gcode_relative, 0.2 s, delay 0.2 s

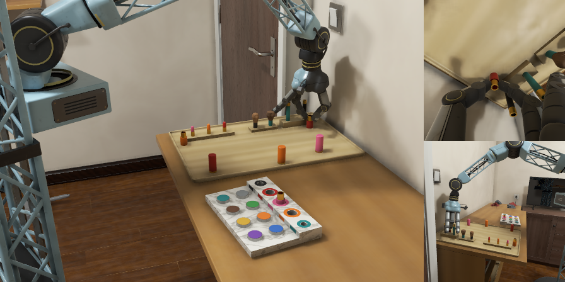R 886 -155 55, 14 9 -99, -30 95 5, 12, tips 0 -18 176, 30 116 164, 0 17 178, -30 116 164. Camera -374 -1220 690, 56 72 -41, 78 -63 -4

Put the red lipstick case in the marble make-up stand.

G91 G1 X-1.4 Y-0.3 Z22.5 A0.0 B0.0 C0.0 S0.0
M100 (index) 0.0 -0.8 0.9
M100 (ring) 0.0 -0.8 0.9
